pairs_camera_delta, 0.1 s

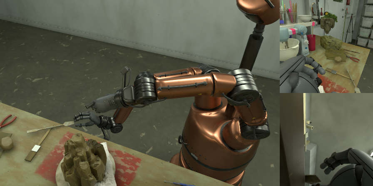R -305 142 1174, -95 21 -23, 0 -72 -69, 29, tips 13 19 104, 20 61 105, 5 60 105, -8 34 55. L -152 33 877, -41 5 91, 84 -38 40, 26, tips 14 -13 90, 13 -66 91, 5 -37 62, -8 -34 55. Camera 1790, -1 -74 -67

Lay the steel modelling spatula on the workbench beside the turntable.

R: position x=-7 y=+1 z=-2 grip=+1 thumb thumb_x=+0 thumb_y=+0 thumb_z=+0 index index_x=+0 index_y=+0 index_z=+1 middle middle_x=+0 middle_y=+0 middle_z=+0 ring ring_x=+0 ring_y=+0 ring_z=+0 | L: grip=+1 thumb thumb_x=+0 thumb_y=+1 thumb_z=+1 index index_x=+0 index_y=+0 index_z=+0 middle middle_x=+0 middle_y=+1 middle_z=+0 ring ring_x=+0 ring_y=+0 ring_z=+0
